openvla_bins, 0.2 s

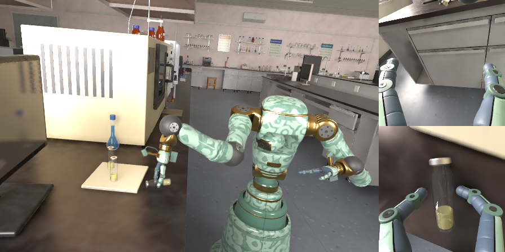R -96 168 735, -23 97 2, -34 -10 93, 29, tips 0 -21 96, 0 20 97. L 411 167 833, -97 16 -20, -21 -2 98, 83, tips 0 50 96, 0 -49 97. Camera 391, 8 -96 -28

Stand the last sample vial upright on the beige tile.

126 128 128 138 130 101 98 128 128 128 128 130 128 128 128 128 128 128 128 255 128 128 128 128 128 128
